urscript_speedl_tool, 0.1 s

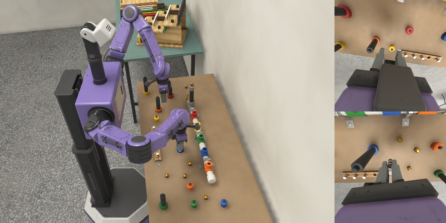R 16 1223 1023, -1 100 1, 29 1 -96, 14. L -69 1182 1353, 0 100 0, 13 0 -99, 34. Base. Camera 2146, -3 69 72, 100 4 0

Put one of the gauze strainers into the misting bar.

speedl(in_tool([0.182, 0.156, -0.042, -0.01, -0.01, 0.24]), a=5) # right
rq_move(225) # right
speedl(in_tool([0.000, 0.000, 0.000, 0.00, 0.00, 0.00]), a=5) # left
rq_move(163) # left
set_base([0.000, 0.000, 0.00])
